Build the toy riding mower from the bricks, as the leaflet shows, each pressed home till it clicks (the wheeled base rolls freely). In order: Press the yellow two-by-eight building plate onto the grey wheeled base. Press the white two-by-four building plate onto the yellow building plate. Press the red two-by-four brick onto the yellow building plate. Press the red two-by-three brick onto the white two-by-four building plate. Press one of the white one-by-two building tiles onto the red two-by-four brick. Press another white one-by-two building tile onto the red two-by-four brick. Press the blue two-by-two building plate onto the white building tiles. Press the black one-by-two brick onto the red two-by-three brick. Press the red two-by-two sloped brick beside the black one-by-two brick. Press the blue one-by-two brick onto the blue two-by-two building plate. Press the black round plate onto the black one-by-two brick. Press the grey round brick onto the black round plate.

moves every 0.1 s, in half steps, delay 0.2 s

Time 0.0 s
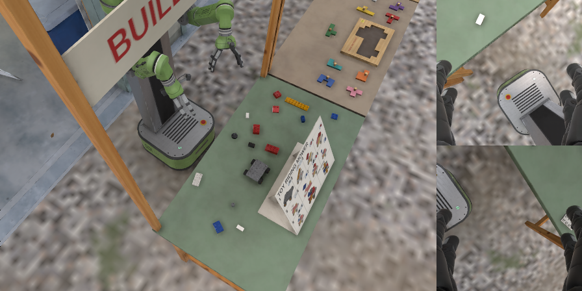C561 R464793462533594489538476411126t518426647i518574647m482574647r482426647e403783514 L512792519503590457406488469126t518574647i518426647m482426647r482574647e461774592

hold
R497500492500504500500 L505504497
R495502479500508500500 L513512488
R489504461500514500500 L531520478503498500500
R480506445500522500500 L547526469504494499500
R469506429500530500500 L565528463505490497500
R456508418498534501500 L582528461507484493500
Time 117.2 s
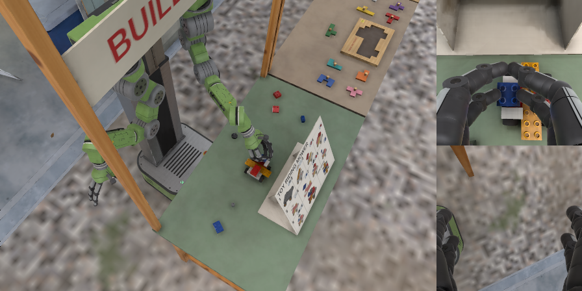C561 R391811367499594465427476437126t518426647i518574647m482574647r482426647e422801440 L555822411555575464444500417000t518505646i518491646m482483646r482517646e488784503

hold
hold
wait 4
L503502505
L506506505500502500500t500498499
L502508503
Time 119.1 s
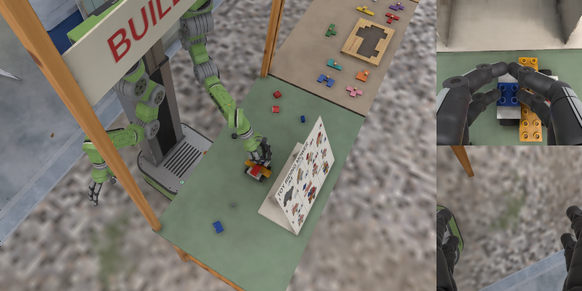C561 R391811367499594465427476437126t518426647i518574647m482574647r482426647e422801440 L555825411554575463443500418000t518504646i518491646m482482646r482517646e488785504

L500492503
L500490500
L502492499
hold
L500500500
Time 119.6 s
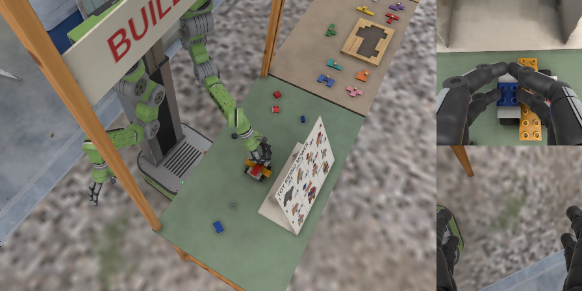C561 R391811367499594465427476437126t518426647i518574647m482574647r482426647e422801440 L555824411554575463443500418000t518504646i518491646m482482646r482517646e488785503

L500504500
L498506501
L498504504
L496502505
L498502504
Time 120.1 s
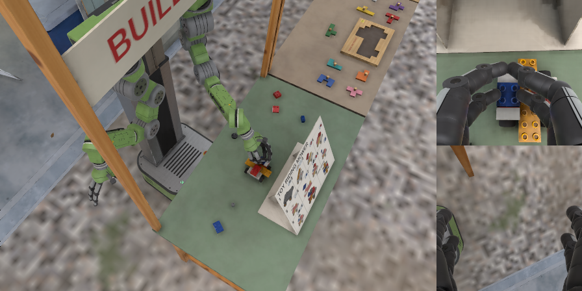C561 R391811367499594465427476437126t518426647i518574647m482574647r482426647e422801440 L555825410554575463443500418000t518504646i518491646m482482646r482517646e488785503

hold
L501502502
hold
hold
hold
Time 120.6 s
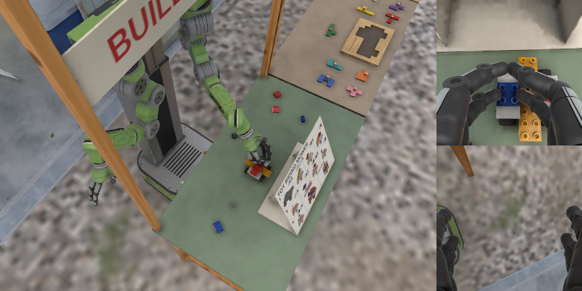C561 R391811367499594465427476437126t518426647i518574647m482574647r482426647e422801440 L555826411554575463443500418000t518504646i518491646m482482646r482517646e488785503

L500506503
L500512503
L500516503m500505499
L500520503
L501522502
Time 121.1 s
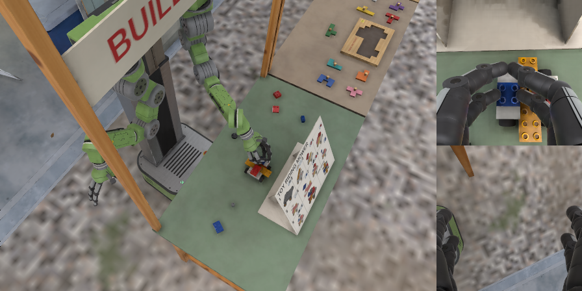C561 R391811367499594465427476437126t518426647i518574647m482574647r482426647e422801440 L555826411554575462443500418000t518504646i518491646m482482646r482517646e488785504

L501524502
hold
hold
hold
L501520504
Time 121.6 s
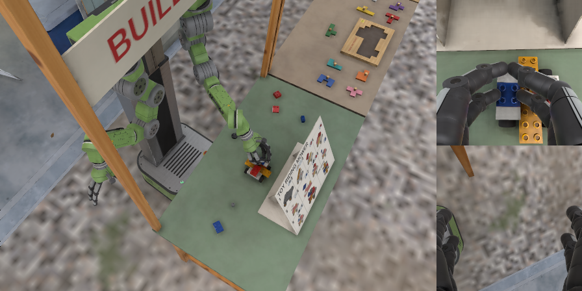C561 R390811367499594465427476437126t518426647i518574647m482574647r482426647e422801440 L554827410554575462443500418000t518504646i518491646m482482646r482517646e488786503

L501512504
L501502504
L501500504t500497499
hold
hold
